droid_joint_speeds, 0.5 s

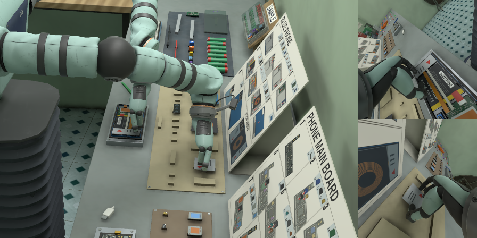R joints 100 24 -112 57 -123 108 -72, 591 -160 7, 0 0 -100, -2 -100 0, 28, tips 13 12 91, 13 68 91, 6 37 56. L joints 99 38 -97 105 100 -44 13, 412 -33 28, -1 14 -99, -7 99 14, 17, tips 14 -19 91, 14 -59 91, 5 -36 62. Torso joints 229. Base. Camera 530 -1356 853, -1 86 -52, 100 4 5

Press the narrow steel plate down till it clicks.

[0.00, 0.00, 0.00, 0.00, 0.00, 0.00, 0.00, 0.84, 0.000, 0.000, 0.000, 0.000, 0.000, 0.000, 0.000, 0.000, 0.000, 0.02, 0.00, -0.04, 0.11, -0.05, 0.05, 0.02, 0.79, 0.000, 0.000, 0.000, 0.000, 0.000, 0.000, 0.000, 0.000, 0.000, 0.000, 0.000, 0.000, 0.000]
